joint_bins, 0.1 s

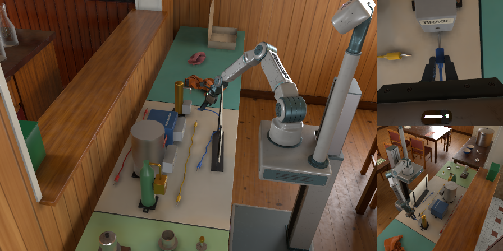R joints 73 70 30 85 -13 16 -54, 503 -459 797, 46 0 -89, 2 -100 1, 16. Torso joints 600. Base. Camera 330 1399 2045, 11 -79 -60, -99 -15 3

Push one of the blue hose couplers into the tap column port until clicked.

126 129 127 126 128 129 129 0 128 128 128 128
